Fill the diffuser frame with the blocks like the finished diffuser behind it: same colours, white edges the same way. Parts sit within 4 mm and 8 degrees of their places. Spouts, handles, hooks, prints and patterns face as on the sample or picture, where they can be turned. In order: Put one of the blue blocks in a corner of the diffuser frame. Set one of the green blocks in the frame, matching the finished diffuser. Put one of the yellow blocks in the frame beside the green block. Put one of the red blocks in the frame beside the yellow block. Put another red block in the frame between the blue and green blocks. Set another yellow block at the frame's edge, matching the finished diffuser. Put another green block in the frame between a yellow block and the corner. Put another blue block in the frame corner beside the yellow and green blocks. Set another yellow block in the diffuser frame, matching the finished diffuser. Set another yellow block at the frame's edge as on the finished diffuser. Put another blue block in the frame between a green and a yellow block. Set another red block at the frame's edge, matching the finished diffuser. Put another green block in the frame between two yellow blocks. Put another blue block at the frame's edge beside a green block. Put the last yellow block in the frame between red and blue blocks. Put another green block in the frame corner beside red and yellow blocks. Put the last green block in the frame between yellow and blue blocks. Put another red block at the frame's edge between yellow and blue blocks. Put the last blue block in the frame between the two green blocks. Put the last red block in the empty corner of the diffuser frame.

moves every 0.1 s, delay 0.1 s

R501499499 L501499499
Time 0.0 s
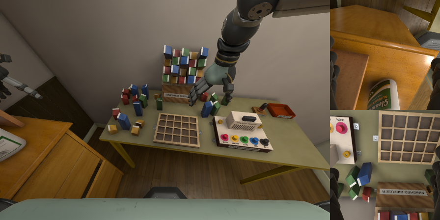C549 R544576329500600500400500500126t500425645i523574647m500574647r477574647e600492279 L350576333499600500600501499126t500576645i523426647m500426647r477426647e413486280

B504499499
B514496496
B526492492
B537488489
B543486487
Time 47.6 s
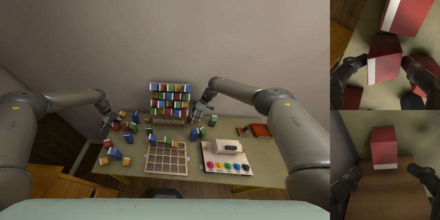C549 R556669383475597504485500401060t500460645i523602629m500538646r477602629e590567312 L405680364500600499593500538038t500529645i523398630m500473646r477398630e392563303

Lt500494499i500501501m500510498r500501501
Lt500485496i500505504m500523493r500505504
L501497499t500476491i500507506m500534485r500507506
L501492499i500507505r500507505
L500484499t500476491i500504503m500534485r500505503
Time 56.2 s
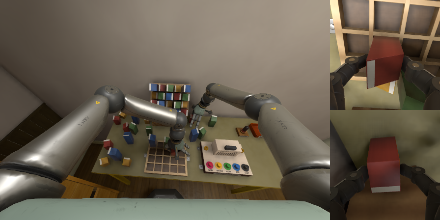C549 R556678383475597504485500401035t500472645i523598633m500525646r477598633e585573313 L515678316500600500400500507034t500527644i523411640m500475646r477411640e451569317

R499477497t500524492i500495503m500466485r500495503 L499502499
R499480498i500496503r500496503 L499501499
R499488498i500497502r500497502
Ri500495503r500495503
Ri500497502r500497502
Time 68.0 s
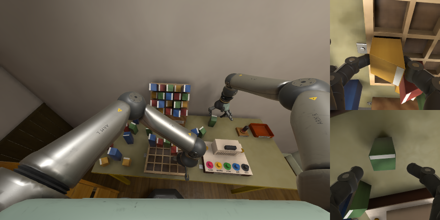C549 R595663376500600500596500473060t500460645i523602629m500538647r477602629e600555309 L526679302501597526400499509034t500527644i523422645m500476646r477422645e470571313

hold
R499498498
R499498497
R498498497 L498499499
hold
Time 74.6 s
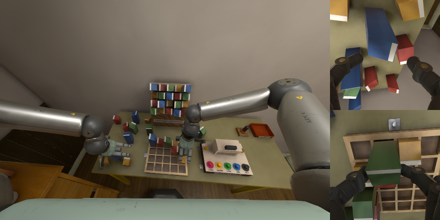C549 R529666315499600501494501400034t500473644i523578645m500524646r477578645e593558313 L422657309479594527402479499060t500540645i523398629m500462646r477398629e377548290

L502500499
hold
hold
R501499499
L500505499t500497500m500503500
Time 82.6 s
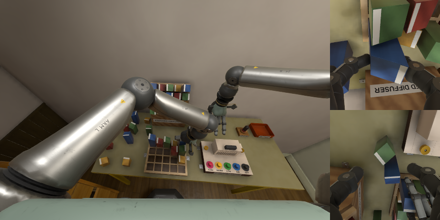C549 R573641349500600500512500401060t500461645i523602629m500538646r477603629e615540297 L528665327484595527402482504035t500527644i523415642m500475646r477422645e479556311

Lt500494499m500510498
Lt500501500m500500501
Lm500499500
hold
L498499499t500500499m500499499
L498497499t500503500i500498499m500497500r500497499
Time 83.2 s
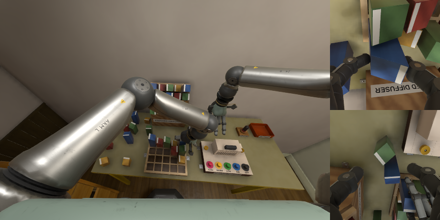C549 R573641349500600500512500401060t500461645i523602629m500538646r477603629e615540297 L528665327484595527402482505039t500530644i523415642m500472646r477422645e479556311

L499495499t500508500i500493495m500492500r500490495
L499491499t500512501i500492494m500489500r500486493
L497485498t500508501m500492500r500486492
L490476497499501500500i500487490r500487492
L482468496498503499500r500489491
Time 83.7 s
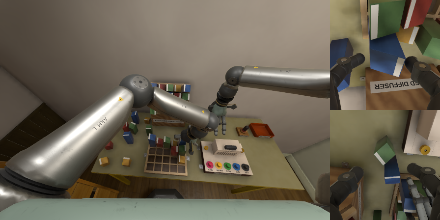C549 R573641349500600500512500401060t500461645i523602629m500538646r477603629e615540297 L527661327484595527402482505057t500538645i523412640m500463646r477410639e477553311

L468473493497507499500r500492493e464475512
L455481490495510499500i500493494r500496496e455474512
L449492489494511499500e450481510
L448500489493511500500e448490508
L450504489493511500500e449497505
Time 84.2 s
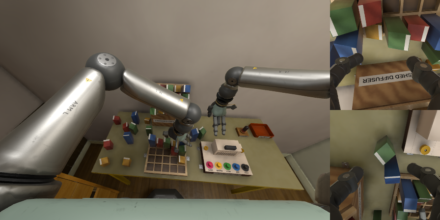C549 R573641349500600500512500401060t500461645i523602629m500538646r477603629e615540297 L509650323489597522403484520059t500540645i523398630m500462646r477402633e456541317

L450506489493511500500e448499502
L448508488493511501500e448501499
L448509489494511501500e451501496
L450510489494511501500e453501493
L450510489494511501500e454502490
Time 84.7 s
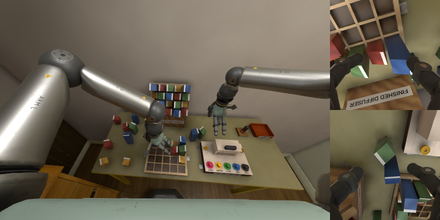C549 R573641349500600500512500401060t500461645i523602629m500538646r477603629e616540297 L481654317492599511410488542059t500540645i523397629m500462646r477402633e428540317

L449510489494511501500e451509487
L449509490494511502500e446519483
L448511489494511502500e450519480
L449511489494511502500e452519476
L450510489494512503500e459514476
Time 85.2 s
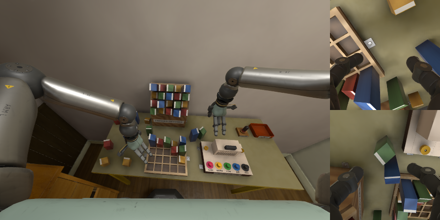C549 R573641349500600500512500401060t500461645i523602629m500538646r477603629e616540297 L454660311491600501421492561059t500540645i523397629m500462646r477402633e400546309

L449510489494512504500e465511476
Re498501502 L450510489495511504500e467512474
L450511488495511503500e469511473
L451510489495511503500
L451510490495511504500
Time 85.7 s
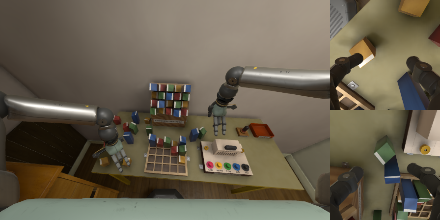C549 R573641349500600500512500401060t500461645i523602629m500538646r477603629e616540297 L426666305485599493437496577059t500540645i523397629m500462646r477402633e379552294

L456511491496510504500e481509478
L462512491497509504500e484512480
L473511493498507503500
L486508496499504502500
L494504498
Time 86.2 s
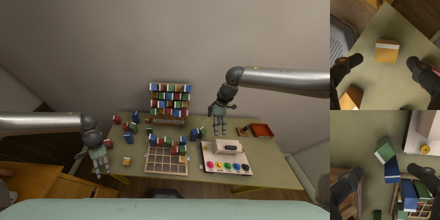C549 R573641349500600500512500401060t500461645i523602629m500538646r477603629e617540297 L404672301478597488452500587059t500540645i523397629m500462646r477402633e370556282

hold
hold
hold
hold
hold
L501500499
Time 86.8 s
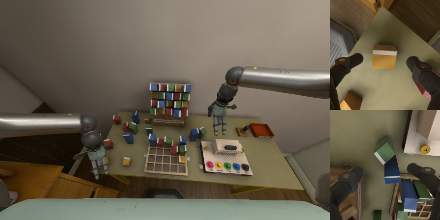C549 R573641349500600500512500401060t500461645i523602629m500538646r477603629e616540297 L403673301477597488453499588059t500540645i523397629m500462646r477402633e370557282

L502500499
hold
hold
hold
R497502497 L500510499t500497500m500503500r500495496e502509502
R491505496 L500521500t500493500m500507500e503519502
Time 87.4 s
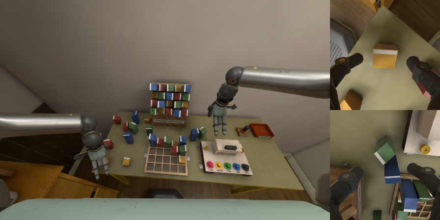C549 R573641349500600500512500401060t500461645i523602629m500538646r477603629e616540297 L403674301477597488453499588059t500540645i523397629m500462646r477402633e370557282

R483509494 L500522500t500490500m500510500
R476513492 L500516500500500499500t500488500m500512500
R472517491 L500509499t500497500m500504500e501509499
R470518490 L500504499500500500500t500490497i500502502m500515496r500501501e500511497
R474518491 L500502499t500498500i500500499m500502500r500499499e500506499
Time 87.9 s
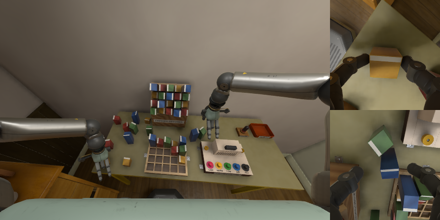C549 R563647346501600500512500401060t500461645i523602629m500538646r477603629e612544301 L403683301477597488453500588039t500530645i523397629m500473646r477399630e371565283

R481516493 L500500499t500489497i500502501m500515496r500501500
R489512496 L500496499t500481495i500504503m500526491r500503503
R494508497 L500493499t500476492i500506504m500534486r500506505
R498503498 L501485499i500505504m500533486r500506505
L501479499t500476491i500503503m500534485r500507505
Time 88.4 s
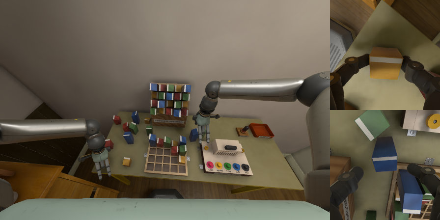C549 R554655344501600500512500401060t500461645i523602629m500538646r477603629e606548305 L403683301477597488453500588034t500527645i523406636m500475646r477403634e371565282

L501478499i500502501
L501481498r500504503e499489500
L501488499i500504502e499491501
Lt500477492i500505503e501495503
Li500506503
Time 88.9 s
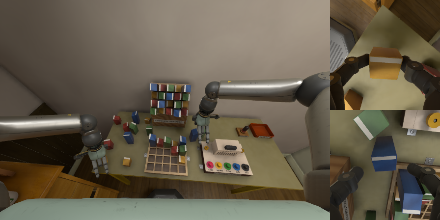C549 R554655344500600500512500401060t500461645i523602629m500538646r477603629e606548306 L403673301477597488453500588034t500527644i523411640m500475646r477412641e369560280

Li500506503
L500499499
Li500505502
R501499498
R502499498
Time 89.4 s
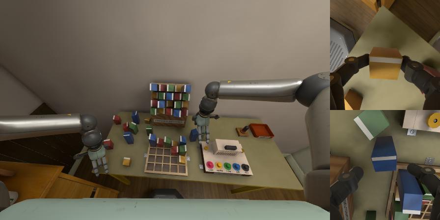C549 R554656344500600500512500401060t500461645i523602629m500538646r477603629e606549306 L403673301477597488453500588034t500527644i523420644m500475646r477411640e369560280

hold
hold
hold
L509497499500501500500
L519493500500503500500
L533489500500506500500
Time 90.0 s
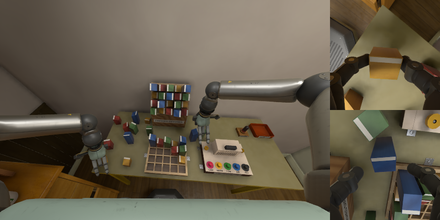C549 R554656343500600500512500401060t500461645i523602629m500538646r477603629e607548306 L405673301477597488453500588034t500527644i523421645m500475646r477411640e370560281

L546485501500508500500
L553484501500508500500e538489543
L554486501500508500500e544486544
L553490501500509500500e550488541
L554494500500509499500e555491537
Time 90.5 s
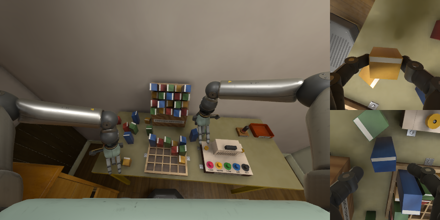C549 R554656343500600500512500401060t500461645i523602629m500538646r477603629e606548305 L428666302476597491466500594034t500527644i523421645m500475646r477411640e386557299

L555496500500509499500e558493533
R500499499 L555497501500509499500e561492527
L556497501500510499500e559495522
L556497501500510500500e560495517
L554498500500509500500e563492511
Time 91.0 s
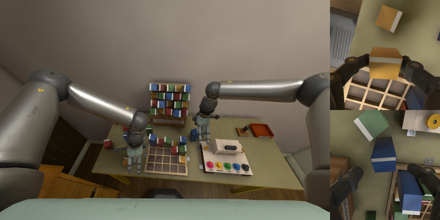C549 R554656343500600500512500401060t500461645i523602629m500538646r477603629e606549305 L458664303475597496483500599034t500527644i523421645m500475646r477411640e417553316

L553498501500509499500e555494506
L553497501500509499500
L552498501500509499500
L547502501500508499500
L540508500500507499500
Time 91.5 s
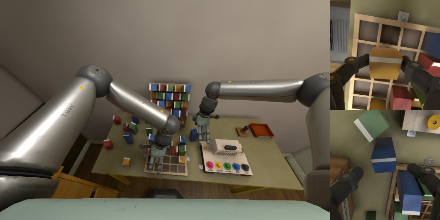C549 R554656343500600500512500401060t500461645i523602629m500538646r477603629e606548305 L488663304475597500500500600034t500527644i523421645m500475646r477411640e448551319

L524521499501504500500
L510530500501502500500
L503528500
L500518499
L498509499e499512499
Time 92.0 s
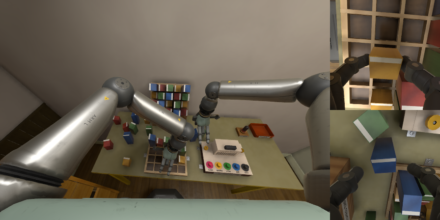C549 R553656343500600500512500401060t500461645i523602629m500538646r477603629e606548305 L500675305475597502508500600034t500527644i523421645m500475646r477411640e461561317

hold
L499499499
hold
hold
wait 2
L498499499
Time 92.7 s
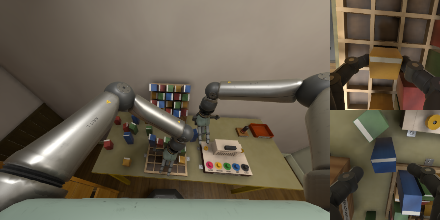C549 R554656343500600500512500401060t500461645i523602629m500538646r477603629e606549305 L500678305475597502508500600034t500527644i523421645m500475646r477411640e461564317

hold
hold
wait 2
L499501500
L499505500
L499509499
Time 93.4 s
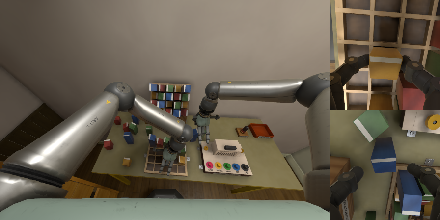C549 R554656343500600500512500401060t500461645i523602629m500538646r477603629e606549305 L500678305475597502508500600034t500527644i523421645m500475646r477411640e461564317

L499509498
L499507498
L499504499
hold
L499500499
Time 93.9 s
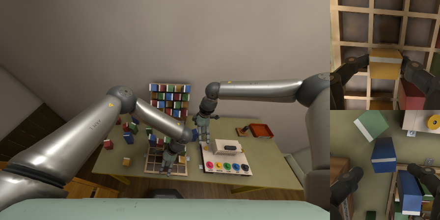C549 R554656343500600500512500401060t500461645i523602629m500538646r477603629e606549305 L500682305475597502508500600034t500527644i523421645m500475646r477411640e462567316

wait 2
Lt500482494m500526490
L499500499500499499500t500494499m500509498
Lt500501500m500500501
L499499499500500500500m500499500
Lt500501500
hold
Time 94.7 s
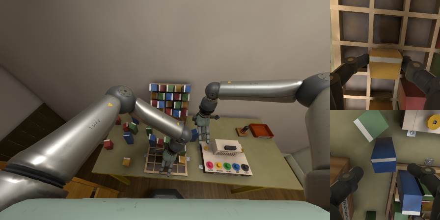C549 R554656343500600500512500401060t500461645i523602629m500538646r477603629e606549305 L500682305476597502507500600038t500529645i523421645m500473646r477411640e461567316

L499498499t500503500m500498500
L499495499t500507500i500492496m500493500r500496497
L498490499t500512500i500484491m500488500r500491493
L497486499500499500500t500509500i500483490m500490500
L492481499500495499500i500485490m500494500r500493495
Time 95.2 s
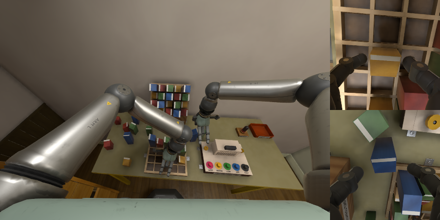C549 R554656343500600500512500401060t500461645i523602629m500538646r477603629e606549305 L500679305476597502507500600053t500536645i523412640m500465646r477408638e461566316

L486478499500491498500i500490492
L479484498500486498500i500493495r500496497
L474492498500483497500r500495496
L472497498501482497500i500498498r500495495
L473499498501482497500i500499499
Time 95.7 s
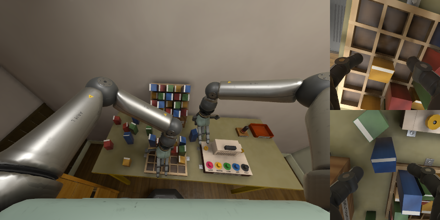C549 R554656343500600500512500401060t500461645i523602629m500538646r477603629e606549305 L490672305480598497484500599060t500540645i523398630m500462646r477401633e447561319

L475499497501482497500r500497497e465500499
L474499497501481497500e464497498
L473500498501481498500e463500496
L473500498501482498500e462501494
L473500497501482498500
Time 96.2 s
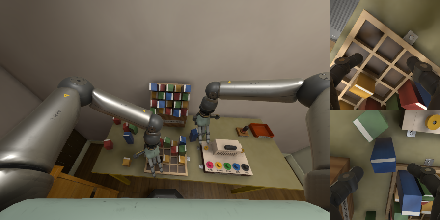C549 R554656343500600500512500401060t500461645i523602629m500538646r477603629e606549305 L476671304487599493451499587060t500540645i523398629m500462646r477401632e427560318

L472500497502482498500
L473500497502482497500
L474500497502482498500
L474500497502482498500
L475499498503482498500
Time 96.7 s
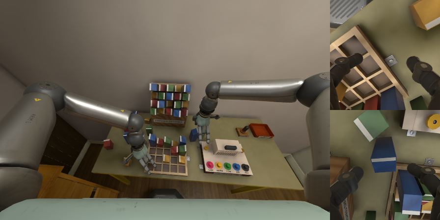C549 R554656343500600500512500401060t500461645i523602629m500538646r477603629e606548305 L462672302493600493424499565060t500540645i523398629m500462646r477401632e407561312

L474499497503482499500
L474500497503482499500
L474501497503482499500e471497481
L474501497503482499500
L476502498503483499500
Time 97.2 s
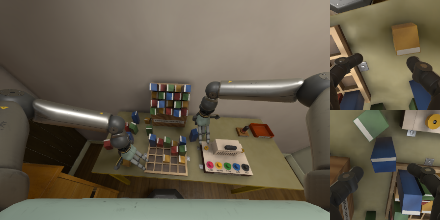C549 R554655343500600500512500401060t500461645i523602629m500538646r477603629e606548305 L448672301498600498406499534060t500540645i523398629m500462646r477401632e389560302

L479505497502486500500
L485506498501489500500
L491505499501493500500
hold
hold
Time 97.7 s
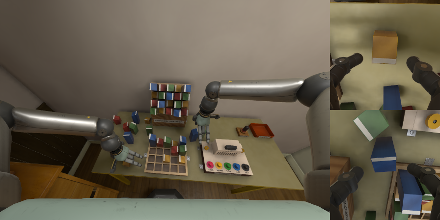C549 R554655343500600500512500401060t500461645i523602629m500538646r477603629e607548305 L439674301499600500401499514060t500540645i523398629m500462646r477401632e379561293

hold
hold
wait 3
L501500499
hold
L501499499
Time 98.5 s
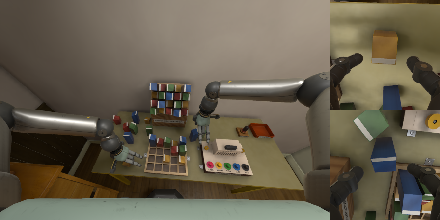C549 R554655343500600500512500401060t500461645i523602629m500538646r477603629e606548305 L440674301498600500401498514060t500540645i523398629m500462646r477401632e379562293

hold
hold
L500511499t500497500m500503500
L500522499t500493500m500507500
L500522499t500490500m500510500
L500515499t500488500m500512500e499517495
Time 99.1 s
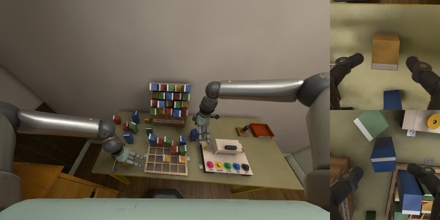C549 R554655343500600500512500401060t500461645i523602629m500538646r477603629e606548305 L440679301498600500401498514056t500538645i523398629m500464646r477401632e380565294

L500509498t500498500m500503500e496513494
L499505498t500490498i500503503m500514497r500499499e498505498
Lt500498500i500499500m500501500r500496497e500500501
Lm500499500
L501497500t500492498i500501500m500511497r500497498
